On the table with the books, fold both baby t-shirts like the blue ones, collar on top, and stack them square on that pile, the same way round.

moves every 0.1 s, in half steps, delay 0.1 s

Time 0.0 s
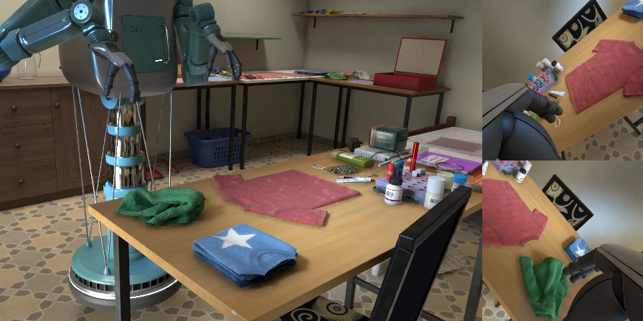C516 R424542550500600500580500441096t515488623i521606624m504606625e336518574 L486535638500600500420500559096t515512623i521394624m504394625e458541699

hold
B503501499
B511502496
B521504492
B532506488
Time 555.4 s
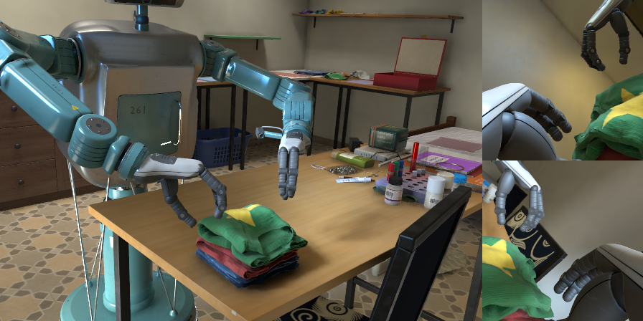C516 R489575434544590500590457493035t515522624i521572625m504572625e392508463 L526575466494590457506543590035t515478624i521429625m504428625e539542579

R528494516508518515500t500501500i500499500m500499500 L477492470517480506500t501494499i500504499m500502499
R529494514510520516500t500502500i500499500 L477494470517480506500t500499500i500501500m500501500
R528496516510520516500t501500500m500499500e550460521 L479494471516480508500m500501500
R526496515508518515500t500501500i500499500m500499500 L480494472514482507500t500500501
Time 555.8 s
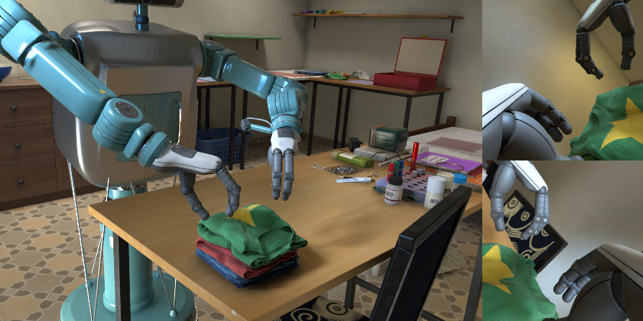C516 R494574437533594501592468478032t515524624i521570625m504571625e402499466 L521574460495594467491532594029t515475624i521431625m504430625e533540569

R522496513507514513500 L479496474513484506500t500501500m500501500
R521494508507512508500 L483496480509488504500
R515496505506510505500 L487498485507492504500
R511500505503508504500 L490500488
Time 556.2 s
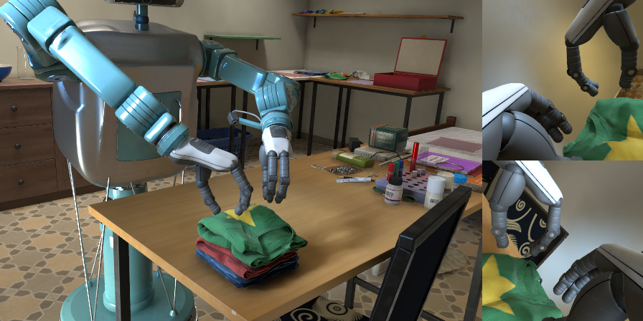C516 R498573439526596503592476468031t515524624i521570625m504570625e407496469 L518573456494596474481524595030t515476624i521430625m504430625e528537564

R506506505502504501500 L493506492502498501500
R503512504 L496512496
R502520501 L496522498
R502528501 L496528498
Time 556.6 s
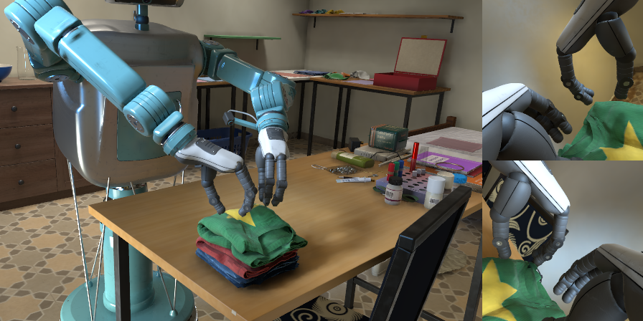C516 R500575440525597504591478465031t515524624i521570625m504570625e409497469 L516575454493597476478522595031t515476624i521430625m504431625e525538561

R502534501 L496534498e495510497
R501536503 L496536496
R501538503 L497538496
R502536501 L496536498
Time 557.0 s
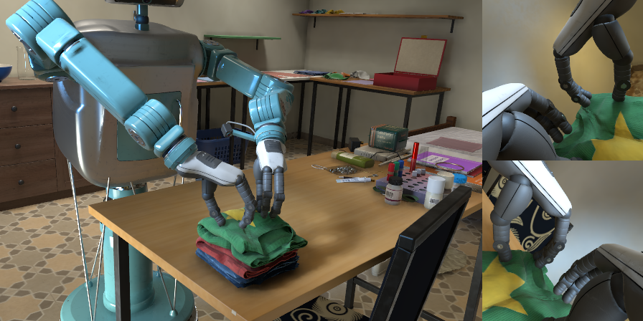C516 R500582441525597504591478465031t515524624i521570625m504570625e410503468 L515582454493597476478522595031t515476624i521430625m504431625e524541561

R502532501 L498534499
R500528500 L498526499
R500522500 L500520500
R500514500t500499500i500501500m500501500 L500514500m500499500
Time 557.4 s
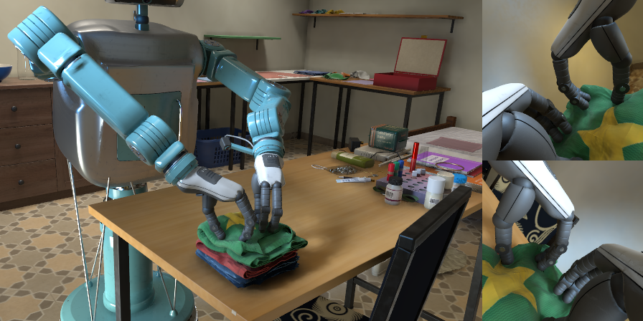C516 R500588441525597504591478465030t515524624i521570625m504570625e411508467 L515588454493597476478522595031t515476624i521430625m504431625e522543560

Rt500498500 L502508501t500501500
R499504502t500495500i500503500m500503500 L503504504t500504500i500497500m500497500
R497504501t500495500 L504504506t500505500m500497500
R497504501t500493500i500504500m500504500 L504504509t500507500i500495500m500495500
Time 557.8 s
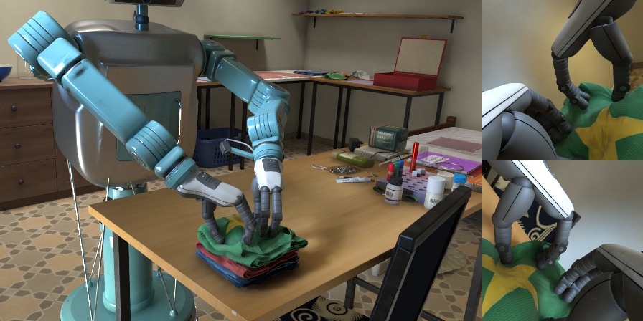C516 R500589441525597504591478465034t515522624i521572625m504572625e410508467 L515589454493597476478522595034t515478624i521429625m504429625e523544561

R495502502t500492500i500504500m500504500 L506502510t500507500i500496500m500496500
R495502502t500492500i500504500m500504500 L508502511t500508500i500496500m500496500
R495502502t500491500i500504500m500505500 L507502513t499508500i500496500m500495500
R495502502t499492500i500504500 L505502512t499508500i500496500m500495500
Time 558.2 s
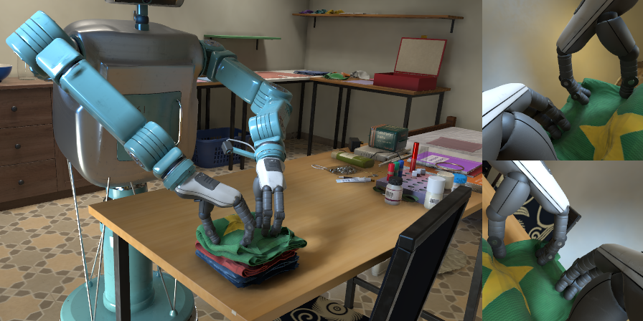C516 R499590441525597504591478465044t516517624i521576625m504576625e410508466 L516590456493597476478522595044t516483624i521424625m504424625e524545563

Rt499493500m500503500 L506502510t499507500
R496496500t499494500i500503500m500502500 L504498506t499506500i500498500
R494488499 L504488506m500499500
R494476499m500501500 L504476506i500499500
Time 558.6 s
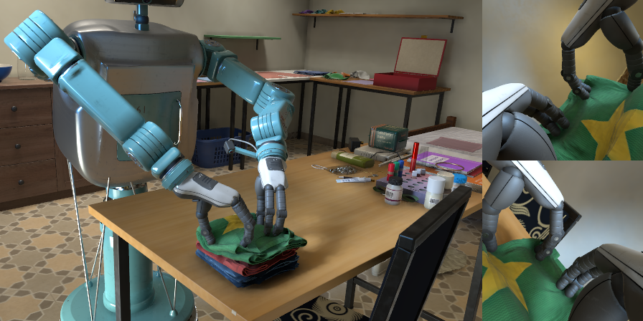C516 R498589442525597504591478465056t515510624i521580625m504580625e408507466 L517590458493597476478522595055t515490624i521420625m504420625e527545565

R494464499t500499500m500501500 L504462506t499502501
R495454497t500501500 L504454504t500500501
R495450497t501504500i500498500m500499500 L503450504t500498500e514470503
R496454498t501508500i500496500m500497500 L500456504t501493500i500503500m500501500
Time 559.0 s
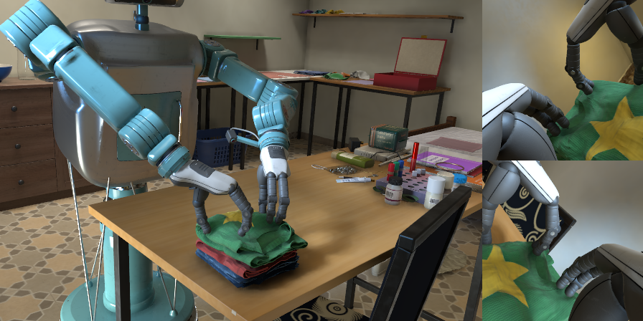C516 R497583441525597504591478465058t515508624i521581625m504581625e407502467 L518583459493597476478522595058t515492625i521420625m504419625e528542566

R496466498t500502500i500499500m500499500 L501466503t500500499i500499500m500499500
R498480499t500501500i500502500m500502500 L500478500t500499500i500501500m500501500
Lt500499500i500498500m500499500
R500498500 L500498500t500498500
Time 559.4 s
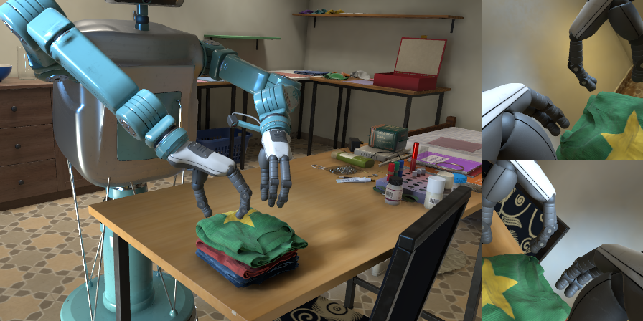C516 R496575441525597504591478465053t515512624i521580625m504580625e406496468 L518575460493597476478522595055t515490624i521420625m504419625e530538566

hold
hold
R498502504499500497500t500502500i500499500m500499500 L496500504498500499500t500498500i500501500
R495502511497498496500t500508500i500495500m500497500 L492502507496502498500t500493500i500505500m500502500
R493504519497496496500t500505500m500495500 L486504511495504497500t500495500m500505500
